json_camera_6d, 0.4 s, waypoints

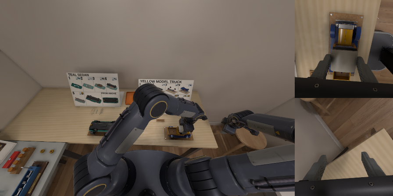R 514 192 677, 25 42 87, -56 80 -23, 72. L 244 208 698, 0 62 78, -3 78 -62, 54. Base. Camera 1582, 0 -63 -78
{"right": {"position": [0.514, 0.192, 0.677], "rotation": [0.791, 0.428, -0.438, -0.558, 0.798, -0.228], "gripper": 0.072}, "left": {"position": [0.244, 0.208, 0.698], "rotation": [0.999, 0.024, -0.024, -0.033, 0.780, -0.625], "gripper": 0.054}, "base": [0.000, 0.000, 0.000]}

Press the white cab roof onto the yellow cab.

{"right": {"position": [0.514, 0.192, 0.677], "rotation": [0.791, 0.428, -0.438, -0.558, 0.798, -0.228], "gripper": 0.072}, "left": {"position": [0.243, 0.209, 0.700], "rotation": [0.999, 0.024, -0.024, -0.034, 0.780, -0.625], "gripper": 0.044}, "base": [0.000, 0.000, 0.000]}
